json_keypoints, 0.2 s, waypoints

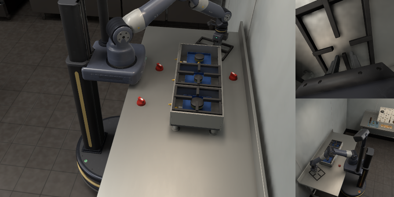R 577 317 16, 0 0 -100, 39 92 0, 34. Base. Camera 410 -1354 1095, -11 73 -67, 99 15 0
{"arm": {"points": [577.0, 316.7, 135.6, 566.2, 291.7, 15.7, 587.4, 341.3, 15.6]}, "base": [0.0, 0.0, 0.000]}

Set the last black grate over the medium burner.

{"arm": {"points": [577.1, 316.9, 136.2, 573.0, 307.7, 16.2, 581.0, 326.0, 16.2]}, "base": [-0.2, 0.0, 0.000]}
